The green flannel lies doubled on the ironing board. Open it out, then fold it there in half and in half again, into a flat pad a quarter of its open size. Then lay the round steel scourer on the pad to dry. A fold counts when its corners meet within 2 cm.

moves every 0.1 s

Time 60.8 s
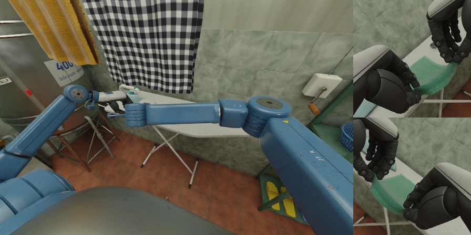C540 R454617383491595531510470595000t521554676i530573678m506574677r482570673l461573655e571563325 L424616398527595514434529431002t522447676i530421677m505427679r482429673l461426655e342608279

hold
R500498498
L502498499
hold
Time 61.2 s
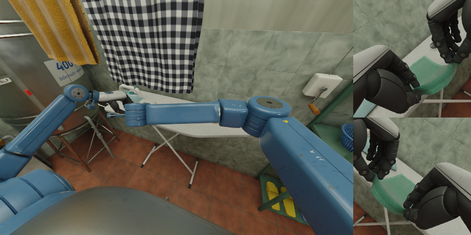C540 R454617382491595530510470595000t521554676i530573678m506574677r482570673l461573655e571563325 L424615398527595514434529431002t522447676i530421677m505427679r482429673l461426655e342608279

L501498499
hold
hold
R504496507501501500500 L504496507501499499500
R508493516502502501500 L508493516501498498500
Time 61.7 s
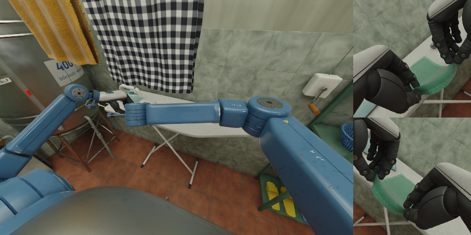C540 R454617383491595530510470595000t521554676i530573678m506574677r482570673l461573655e571562325 L424615398527595514434529431002t522447676i530421677m505427679r482429673l461426655e342608281

R513491526503504501500 L512491526501497497500
R516490533503505501500 L516489534501496496500
R518489537503505501500e501500500 L518489538500496496500
R518490537502506501500 L518491537500495496500
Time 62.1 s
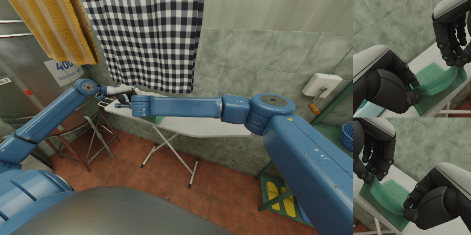C540 R461612398493594535516467593000t521554676i530573678m506574677r482570673l461573655e573560325 L431611413532594515439532427002t521447676i530421677m505427679r482429673l461426655e341598293

R516495530501505501500 L516495531500495497500e501474527
R512498523501504501500 L513498523500496498500e501476521
R512501520501504501500 L511500520501496499500e501475519
R511503519500504501500 L511503519501496499500e504484519
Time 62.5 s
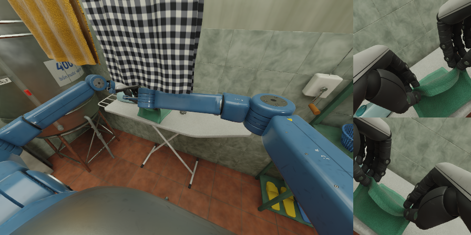C540 R466612409494593535522467592000t521554676i530573678m506574677r482570673l461573655e573561325 L436611424533593515444532424002t521447676i530421677m505427679r482429673l461426655e341586303

R511506519500503501500 L510506519500496499500e511505519
R511508519500503500500 L511509519499496499500e520529519
R512510519499504500500 L512510519499496499500e527541520
R512515521499504501500 L514516521499496499500e530540521
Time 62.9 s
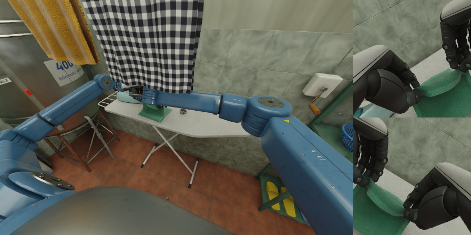C540 R471616419495594533528469591000t521554676i530573678m506574677r482570673l461573655e571562325 L441614435533593514449531420002t521447676i530421677m505427679r482429673l461426655e348593311

R514523524499505501500 L516523524499496500500e530534522
R515528524500505501500 L516529524499496500500
R513530521501504501500 L515530521500496500500
R511525516501503500500 L511526515
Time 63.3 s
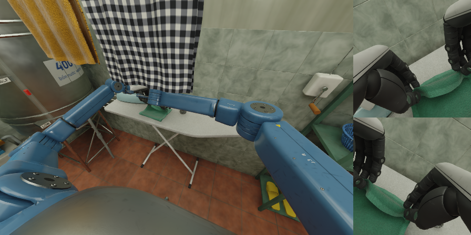C541 R476626428496595532534471590000t521554676i530573678m506574677r482570673l461573655e568568324 L446624444533593513453529417002t521448676i530421677m505427679r482429673l461426655e359604319

R508519510 L508519510
R504510504 L504511504
L502503501
hold
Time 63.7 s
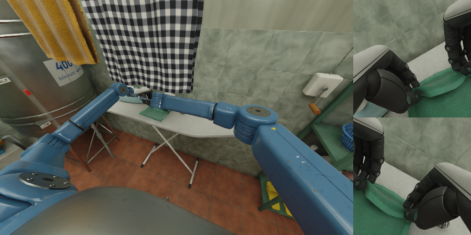C541 R479634433497595532535471589000t521554676i530573678m506574677r482570673l461573655e566571324 L449632448533593514454529416002t521448676i530421677m505427679r482429673l461426655e362608320

hold
R500499499
hold
hold
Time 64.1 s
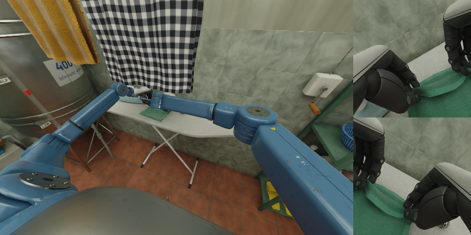C541 R479634433497595533535470589000t521554676i530573678m506574677r482570673l461573655e566571324 L449632449533593515454529416002t521447676i530421677m505427679r482429673l461426655e362608320

L499499499
hold
hold
hold
R504500502 L502500500
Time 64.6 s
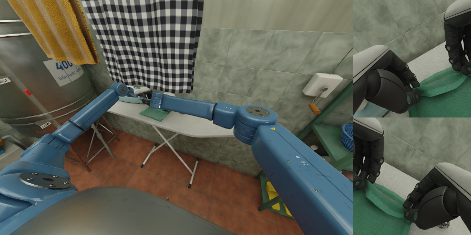C540 R479634433497595533535470589000t521554676i530573678m506574677r482570673l461573655e566571324 L449632449533593515454529416002t521447676i530421677m505427679r482429673l461426655e362608320

R506502506 L503502502
R507504508 L504503504
R506504507 L503503504
R504501503
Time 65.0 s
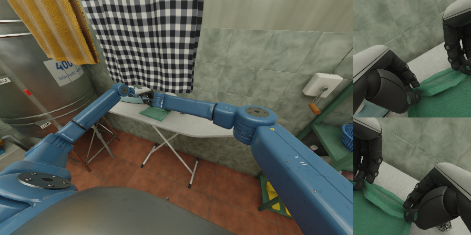C541 R481636436497595532535471589000t521554676i530573678m506574677r482570673l461573655e566572324 L450634451533593514454529416002t521447676i530421677m505427679r482429673l461426655e364609322

hold
L501498498
hold
R501499499
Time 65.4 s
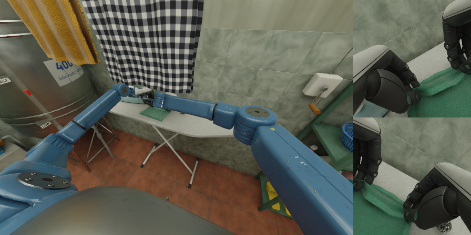C540 R481636436497595533535470589000t521554676i530573678m506574677r482570673l461573655e566572324 L450634451533593515454529416002t521447676i530421677m505427679r482429673l461426655e364610322

hold
R501499499
R501499499
hold
R500499499
hold
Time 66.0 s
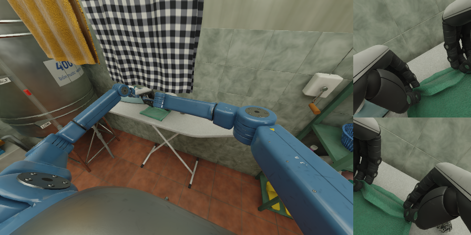C540 R481636437497595533535471589000t521554676i530573678m506574677r482570673l461573655e566572324 L450634451533593515454529416002t521447676i530421677m505427679r482429673l461426655e364610322

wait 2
Rt501503499i500497499m500501500r500501500l500501500 Li500501500m500502499r500499500l499499500
Rt501499500i500503500m500505500r499507500l499507501 Lt500501500i500497500m500496499r500493500l499493501
Rt501494500i500514501m500510500r500514501l499510500 Lt500504501i500494501m500490499r500491499l500492500
Rt501493501i499512500m500510501r500514500l500512500 Lt500506501i500493500m500488499r501491499l500488500
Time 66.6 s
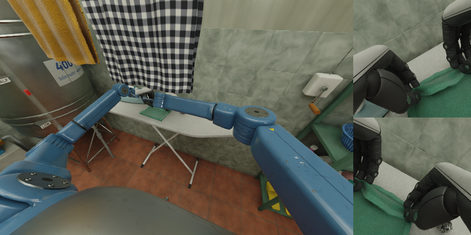C540 R481636437497595533535470589004t521553676i530577678m506579677r482577673l460579655e566572324 L450634451533593515454529416006t521448676i530419678m505423678r482423672l461420655e364610322

Rt500493501i500510500r500510500 Lt500506501m500490500r500490500
Rt500494500i500503499m500503500l501507500 Lt500505500i500498500m500496500l500493500
Rt500495500r500502500
Lt501503500
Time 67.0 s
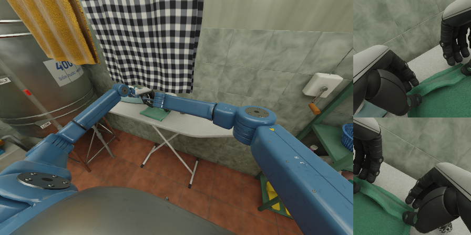C541 R481636437497595533535470589018t521547676i530586678m506586678r482587673l461589655e566572324 L450634451533593515454529416018t521454676i530414678m505414678r482414672l461411655e364610322

Ll500499500
hold
Rt500498501 Ll500501500
Lt500496499i500502499m500501499r500504500l500505500
Lr500505500l500506500
hold
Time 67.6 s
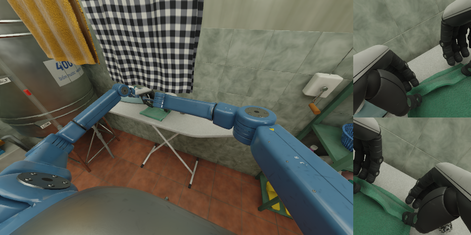C541 R481636437497595533535470589019t521546677i530586678m506586678r482587673l461589655e566572324 L450634451533593515454529416016t522452676i530415677m505414677r482417672l461414655e364610322

Rt500499501 Lt500498500i500501500
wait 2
Lt500499500r500501500
hold
Rt500499500 Lm500501501
R501498499 L501498500
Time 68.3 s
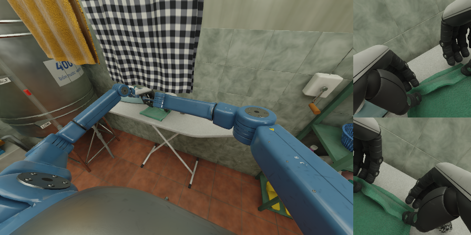C540 R481636437497595533535470589018t521547677i530586678m506586678r482587673l461589655e566572324 L450634451533593515454529416013t522450676i530416677m505415677r482419672l461416655e364610322

R504497503 L503496504t500501500l500501500
R507496509501500500500 L506494509501500500500r500501500
R508496512502499500500 L508493513502500499500
R508497512503498499500t500500499 L508495513503500498500t500501501
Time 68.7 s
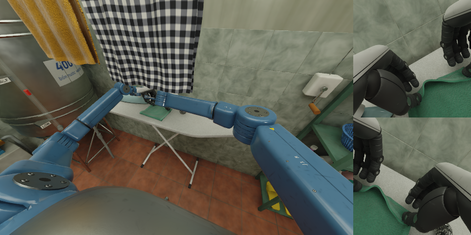C541 R484635441497594534534469589019t521546677i530586678m506586678r482587673l461589655e565571324 L452633456534593516454531417014t522451676i530416677m505416678r482420672l461417655e368610325

R508496512504498499500 L508495513504500498500t499502501i500498501m500498500r500493500l500493500
R507494511504497499500 L507494512504499499500
R507485508504497499500t500501500e501500500 L506485509
R506475505503497499500 L505477506t500501500i500499500
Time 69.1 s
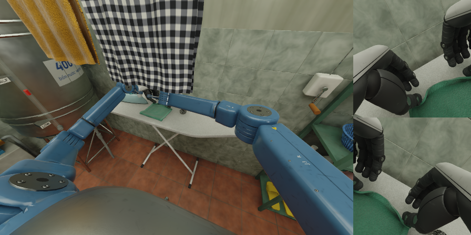C541 R486631446498592538530464589019t521546676i530586678m506586678r482587673l461589655e567571324 L455629461535592519455535418017t521453677i530415678m505414678r482413672l461410655e372612328

R505473503502497500500 L504473504
R504477502 L502477502
R502487500501499500500 L501486500
R500494499
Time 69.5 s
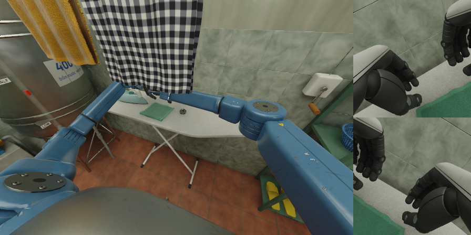C540 R487624448497592539528463589018t521547676i530586678m506586678r482587673l461589655e570566325 L455622462535592520455535418018t521453677i530414678m505414678r482413672l461410655e373609331

hold
hold
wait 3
L501498498
hold
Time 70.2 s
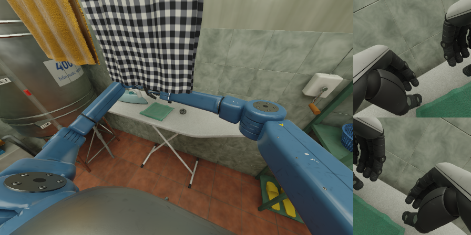C541 R487624447497592540528463589018t521547676i530586678m506586678r482587673l461589655e570566324 L456622462535592520455535418018t521453677i530414678m505414678r482413672l461410655e373609331

hold
hold
R496499491498498500500 L497499492499502502500
R490500483495496499500 L492500483499504504500
R484501473492493498500 L486500473498505507500
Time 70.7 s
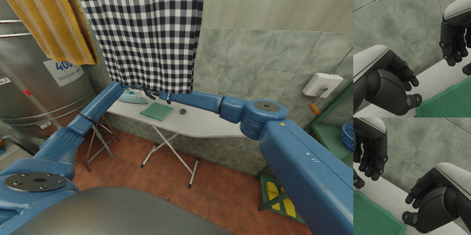C541 R485624444496593536525466591018t521547676i530586678m506586678r482587673l461590655e570566324 L454622459533593518452533419018t521453677i530414678m505414678r482413672l461410655e370608330

R478502466490491497500 L482502466497507510500
R477503463489489497500 L480503463496508512500
R477505463488489497500e494500501 L481507463495508513500
R479511467488491497500e488506501 L483513467496508512500
